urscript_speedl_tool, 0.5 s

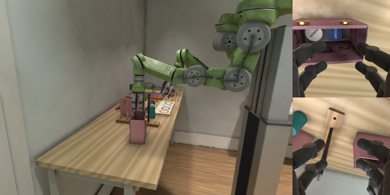R 127 264 1137, -37 93 3, 11 8 -99, 48, tips 19 -32 146, 18 32 146, -18 32 146, -18 -32 146. L -37 313 967, -1 99 -13, -8 -13 -99, 47, tips 18 31 146, 18 -31 146, -18 -31 146, -18 32 147. Base. Camera 487, 1 25 97, 100 -2 0

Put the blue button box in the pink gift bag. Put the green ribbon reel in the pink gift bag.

speedl(in_tool([0.000, 0.000, 0.000, 0.00, 0.00, 0.00]), a=5) # right
rq_move(157) # right
set_thumb([0.000, 0.000, 0.000]) # right
set_index([0.000, 0.000, 0.000]) # right
set_middle([0.000, 0.000, 0.000]) # right
set_ring([0.000, 0.000, 0.000]) # right
speedl(in_tool([0.027, 0.063, -0.059, 0.13, -0.04, 0.62]), a=5) # left
rq_move(160) # left
set_thumb([0.000, 0.000, 0.000]) # left
set_index([0.000, 0.000, 0.000]) # left
set_middle([0.000, 0.000, 0.000]) # left
set_ring([0.000, 0.000, 0.000]) # left
set_base([0.000, 0.000, 0.000])
